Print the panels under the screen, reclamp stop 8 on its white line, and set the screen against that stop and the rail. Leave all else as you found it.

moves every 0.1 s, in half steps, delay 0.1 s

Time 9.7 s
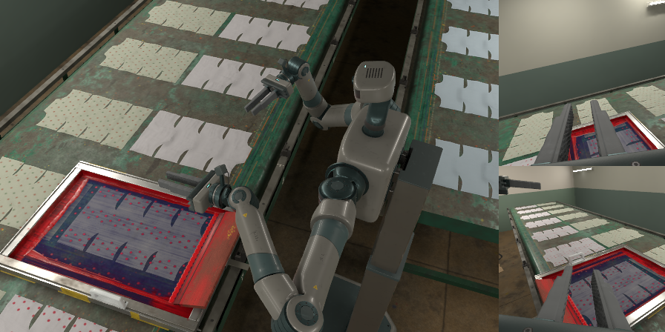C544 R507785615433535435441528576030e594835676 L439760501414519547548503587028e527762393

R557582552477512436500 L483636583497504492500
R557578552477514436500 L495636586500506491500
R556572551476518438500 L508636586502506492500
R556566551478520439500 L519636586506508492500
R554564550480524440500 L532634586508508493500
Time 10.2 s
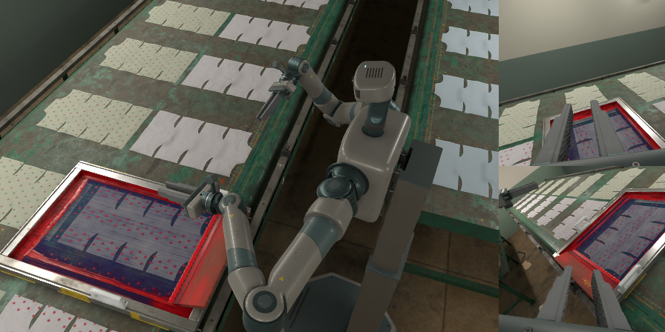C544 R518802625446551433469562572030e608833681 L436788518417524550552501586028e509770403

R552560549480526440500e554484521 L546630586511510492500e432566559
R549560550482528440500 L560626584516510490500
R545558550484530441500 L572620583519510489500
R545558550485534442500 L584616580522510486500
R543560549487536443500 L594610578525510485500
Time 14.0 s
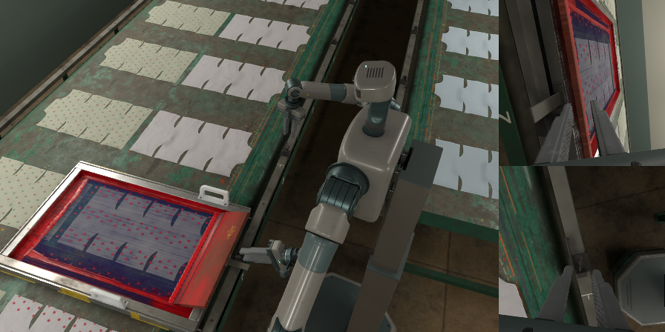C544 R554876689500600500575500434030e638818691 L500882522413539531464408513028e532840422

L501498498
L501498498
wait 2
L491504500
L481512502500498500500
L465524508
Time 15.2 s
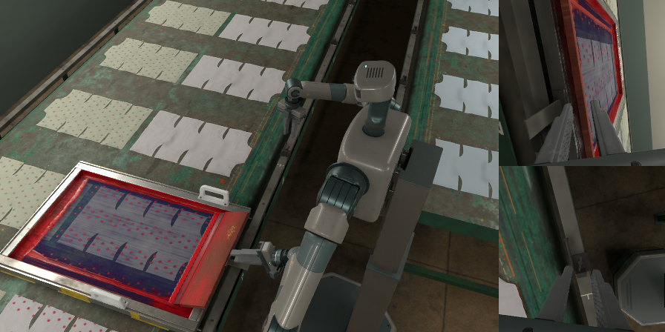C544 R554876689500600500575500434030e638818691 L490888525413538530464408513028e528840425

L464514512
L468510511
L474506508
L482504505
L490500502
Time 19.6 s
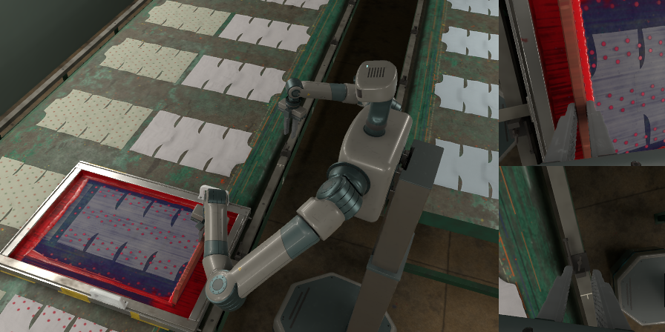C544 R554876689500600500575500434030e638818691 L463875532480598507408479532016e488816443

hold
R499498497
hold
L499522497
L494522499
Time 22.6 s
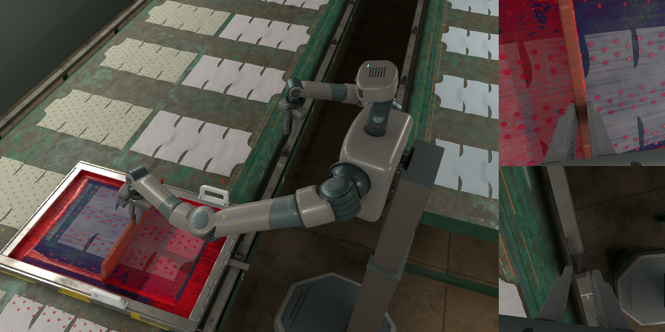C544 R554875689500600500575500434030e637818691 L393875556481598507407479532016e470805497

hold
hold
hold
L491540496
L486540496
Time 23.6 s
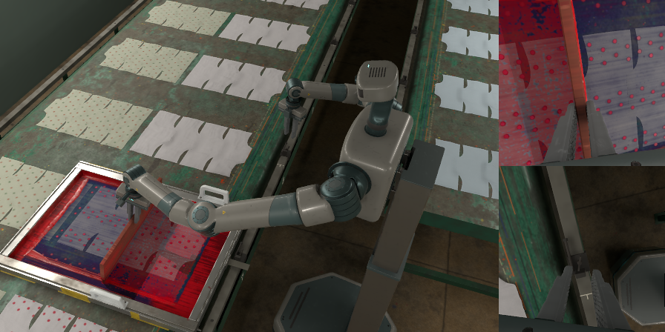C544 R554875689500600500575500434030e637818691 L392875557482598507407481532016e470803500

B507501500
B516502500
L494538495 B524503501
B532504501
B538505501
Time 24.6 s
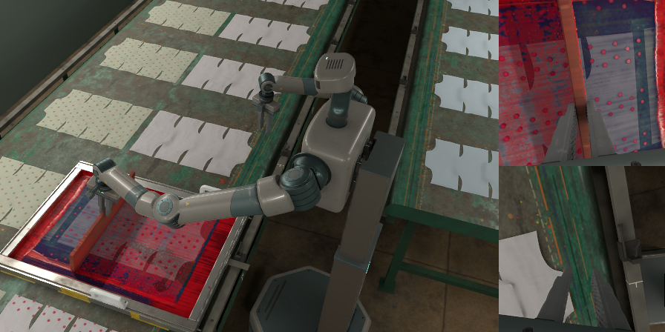C544 R519875701500600500576500434030e602818703 L357875568480598507407479531016e436804510

B552506501
B550506501
B546506500
B541506500
B536505501
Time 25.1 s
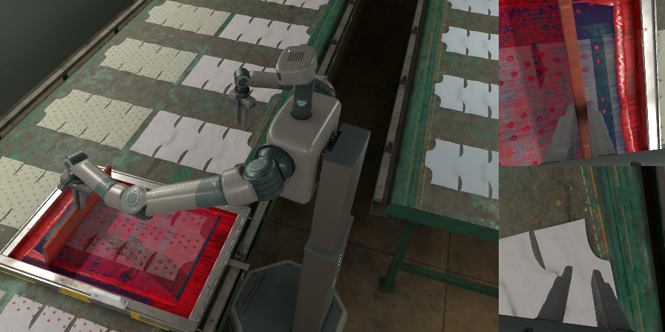C544 R493876709500600500576500435030e577818712 L331875576481598507407479531016e411804518

B529504501
B521503500
B513502500
hold
hold
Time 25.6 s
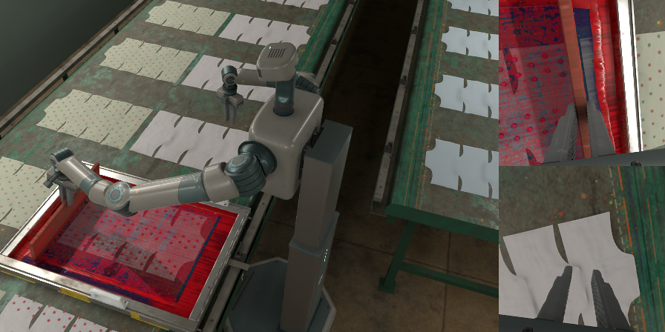C544 R483875712500600500576500435030e567818715 L321875579481598507407479531016e401804521

hold
hold
hold
L496502498500500500500
L496500498
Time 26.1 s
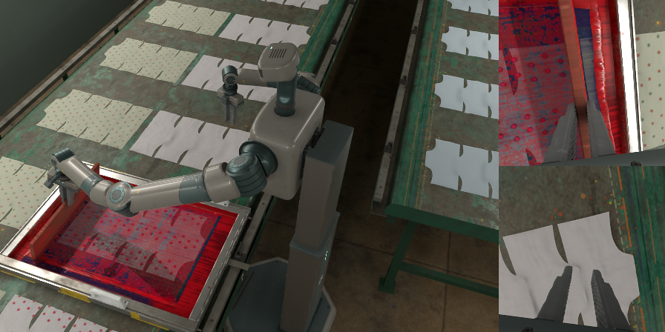C544 R483876712500600500576500435030e567818715 L322875579480598507407479531016e401804521

L498494499
R504496497 L504486495
L514472493499502502500
L529462490500502504500
L551458486502502505500
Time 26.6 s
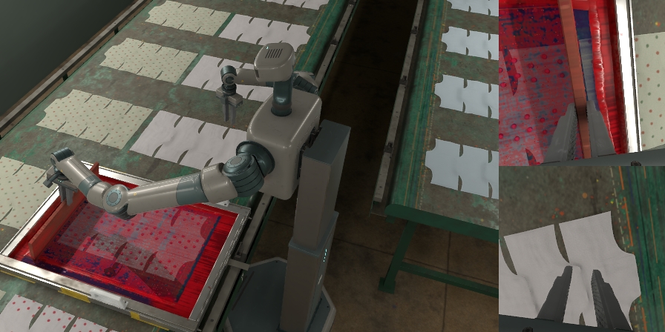C544 R483875712500600500576499435030e567818715 L322873578480598507408478531016e401804519

L575468478503502508500
L598478471504502511500
L616488466504502511500
L628492463506502512500
L633494461507502514500
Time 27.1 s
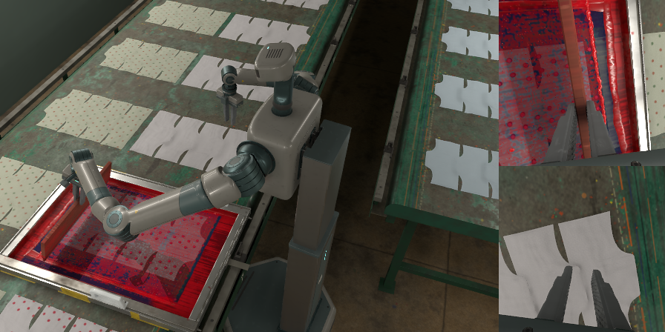C544 R483875712500600500576499435030e568818715 L341868573472596509410471532016e405811495

L635498462506500516500
L635502462508500517500
L633506463508500520500
L632510461509502522500
L630516460510502527500
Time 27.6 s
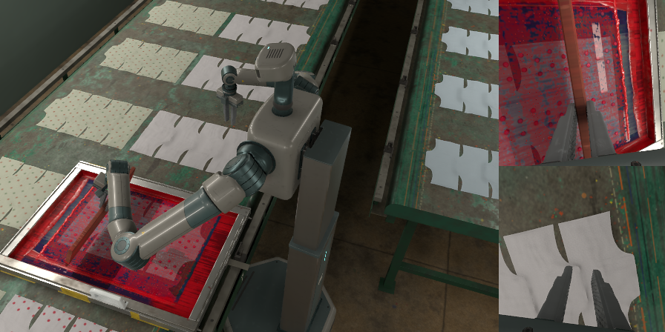C544 R483875712500600500576499435030e567818715 L368869566459590514415457530016e415817474

L630520460511502527500
L630522460510502529500
L629520461511500527500
L629520461510500529500e569536442
L624518462511500527500e571536447
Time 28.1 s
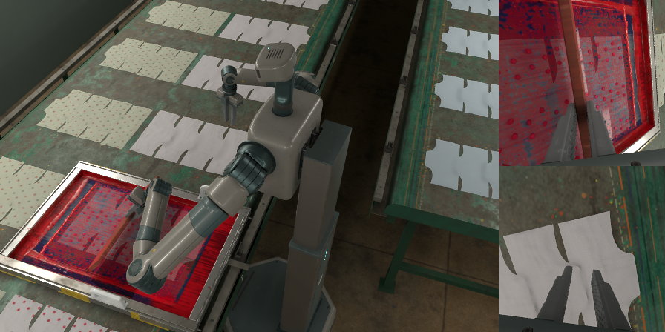C544 R483875712500600500576500435030e567818715 L393874557441579520426438526016e430825459

L616516464511502527500
L600512470509502522500
L576506476508500517500
L550502484504500511500
hold
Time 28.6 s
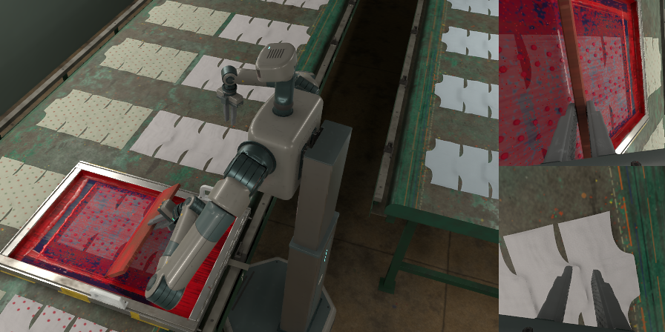C544 R483875712500600500576500435030e567818715 L412877552431568524436427522016e442832452

hold
hold
L503496499501500503500
hold
hold
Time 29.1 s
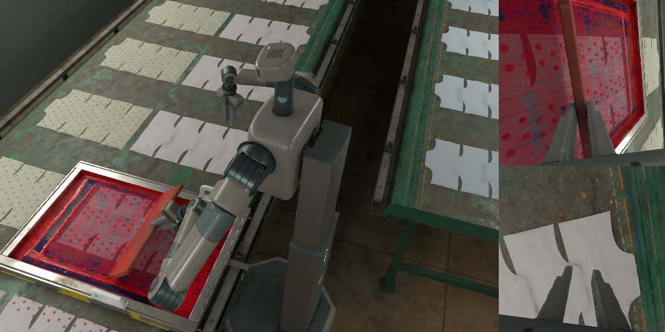C544 R483875712500600500576500435030e567818715 L413877551430568524436426523016e443832452

hold
hold
B496500500
B487498499
B475496499
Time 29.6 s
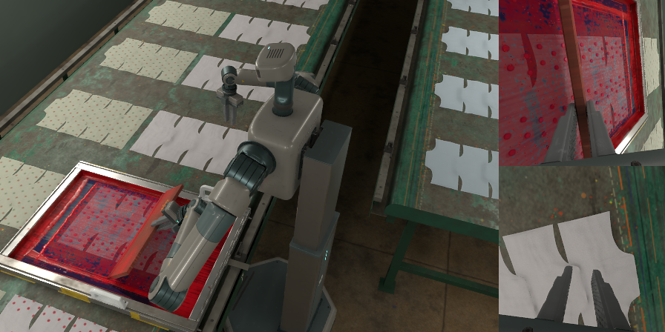C544 R484876712501600500576499435030e570818714 L415878551431568524436427523016e445832451

B463495499
B452494499
B444493498
B440492498
L500496500501500503500 B438492498
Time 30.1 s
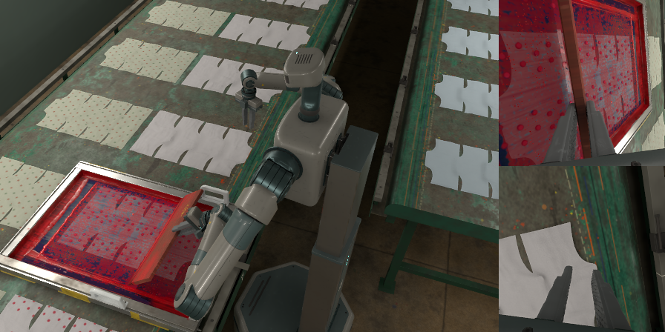C544 R512875703500600500575500434030e596818706 L442877543430567525437426523016e470832443

B439492498
B442492497
B448493498
L502498501 B455494498
B465496499
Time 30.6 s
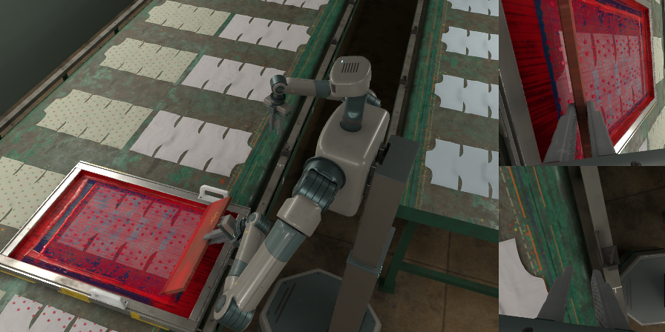C544 R542875694500600500575500434030e626818695 L470877534430567524437426523016e499833435

B477497499
B490499500
hold
hold
hold
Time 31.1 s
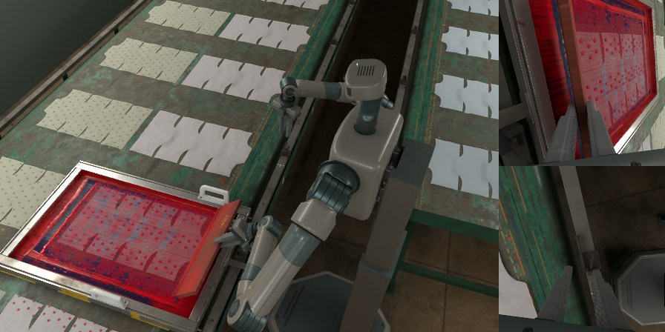C544 R547876692500600500575499434030e632818693 L475878532431568525437426524016e504832433

hold
hold
hold
hold
hold
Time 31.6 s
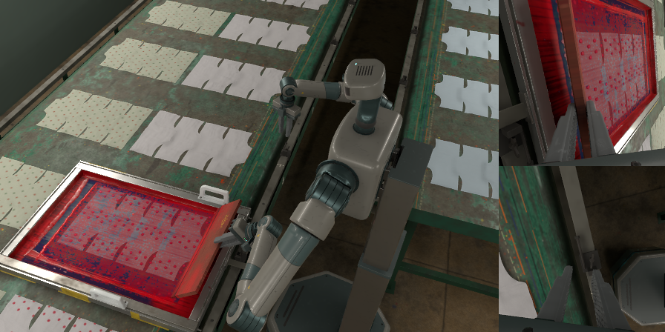C544 R548875692500600500575500434030e632818693 L476877532430567525437426523016e504833433

hold
hold
hold
R505504498500500500482 L506504496503500508500
R506512496 L511514492505500513500
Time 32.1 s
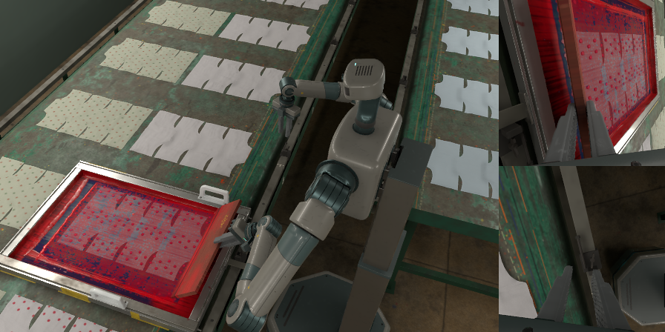C544 R548876692500600500575500434021e632818693 L476878532430567525437426523016e505833432

R511524492 L518530484509498522500
R514534489 L524542478510498529500
R519542489 L528548478511498534500
R519548487502498501500 L526546482511500534500
R519550487 L520540490510500529500
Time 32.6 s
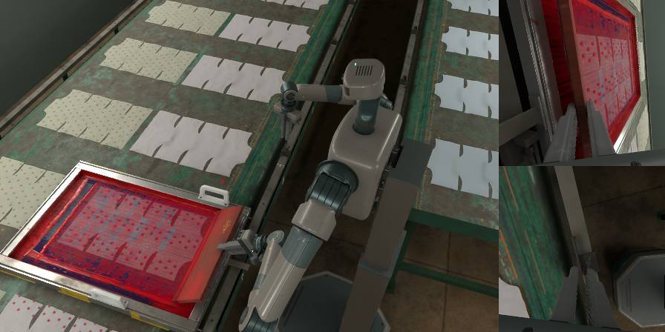C544 R550883690500600500575499434012e635820692 L480886529418550529453413517016e516838428

R517548488 L514532493510500527500
R513544491 L509524495508500521500
R510540494 L505516498506500516500
R506536496 L503510499503500512500
R504532497
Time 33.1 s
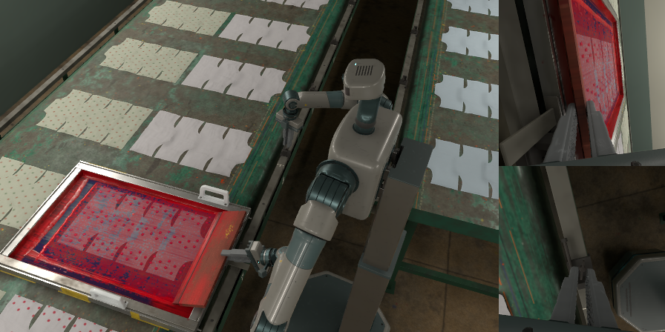C544 R552892689500600500575500434012e637823690 L481892528412537531465407512016e522841429

R501524498 L501500498
R501516498
R501508498 L501498498501500503500
hold
hold
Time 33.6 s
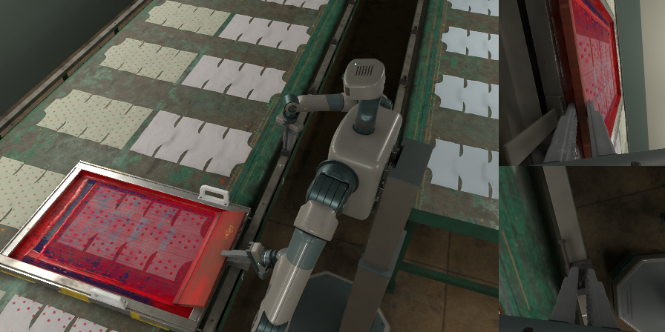C544 R553896689500600500575500434012e637824689 L481892528412536531466407511016e522842429

hold
hold
hold
hold
L501498498
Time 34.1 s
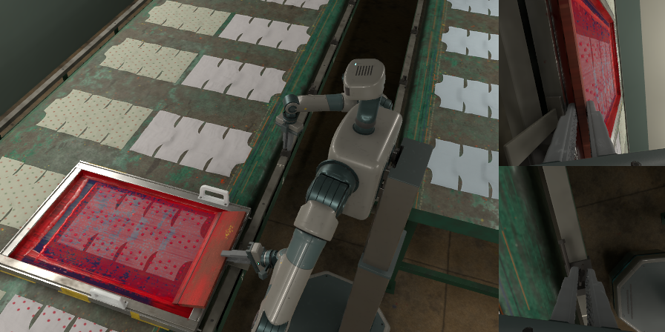C544 R553896688500600500575500434012e637824689 L481893528412536531466407511016e522842429

hold
hold
R501498498500500500488 L501498498500500500510
L501498498500500500505
L504506497498500499500
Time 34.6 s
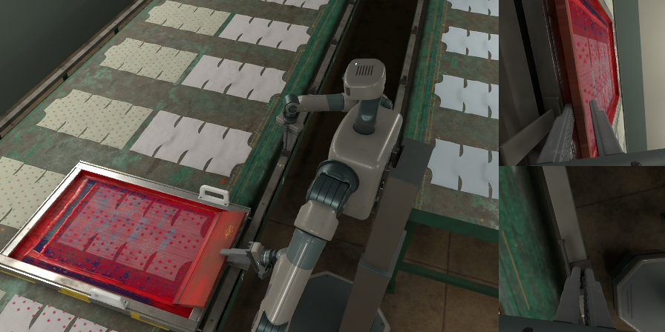C544 R552896689500600500576500434003e637824688 L481892528412535531467406511023e522841429

hold
hold
hold
L501500498
L505498498
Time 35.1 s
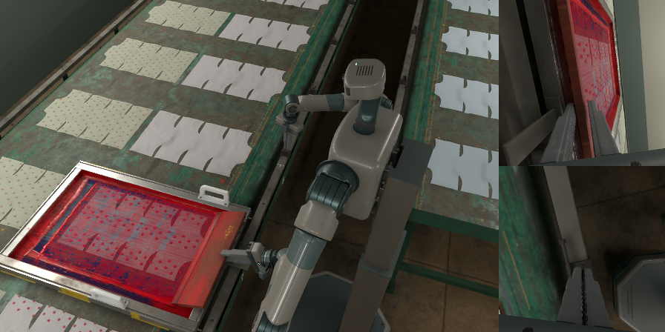C544 R552896689500600500576500435003e637824689 L481892528412535531467406512020e522842429

L509496495
L517494492
L525488490
L539480483e508494488
L552472478499500497500
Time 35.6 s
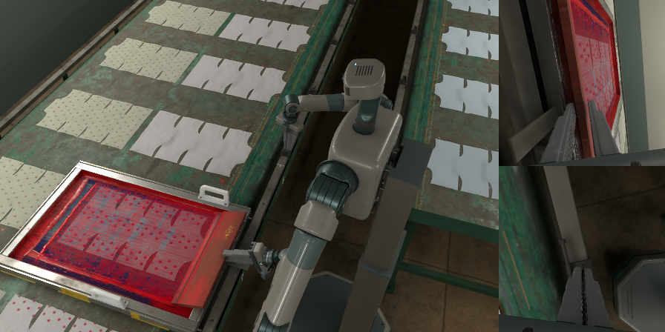C544 R552896689500600500576500435003e637824689 L485891527412536531466407512021e524841428

L564464473
L570462469498500495500
L565464471
L553470477499500497500
L534480485
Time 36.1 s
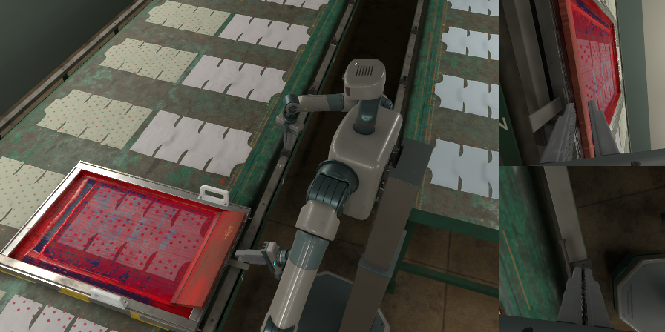C544 R552896689500600501576500435003e637824689 L497884522413539531464408513021e528839423

hold
hold
hold
hold
hold
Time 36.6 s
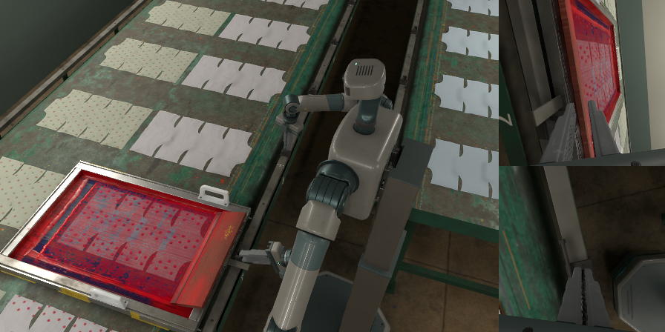C544 R552896689500600501576500435003e637824689 L500883521413539531464408513021e530839422

hold
L501500498
hold
hold
R501498498500486500500
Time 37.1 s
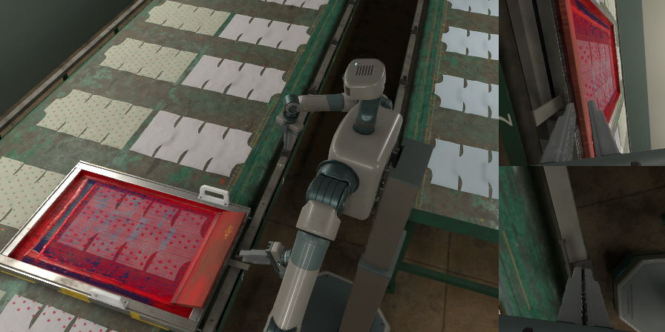C544 R552896689500600501576500435003e637824689 L500883521413539531464408513021e530839422

R501498498500466500500
R501498498500434500500
R501498498500406500500
R501498498500388500500
R501498498500380500500
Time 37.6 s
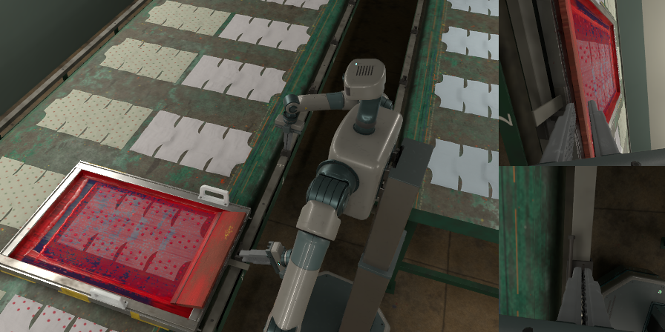C544 R553896689500600500597501474003e637820691 L500883521413539531464408513021e530839422

R501498498500378500500
R501498498500376500500
R501498498500376500500
R501498498500376500500
R501498498500378500500
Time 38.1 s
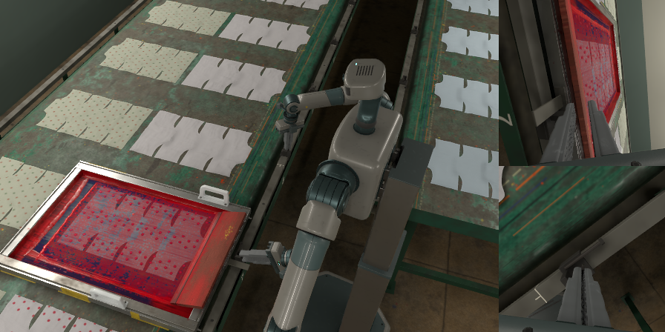C544 R553896689499600500587500550003e637815694 L500883521413539531464408513021e530839422

R499498497500382500500
R499498497500400500500
R499498497500424500500
R498498495500454500500
R495498487
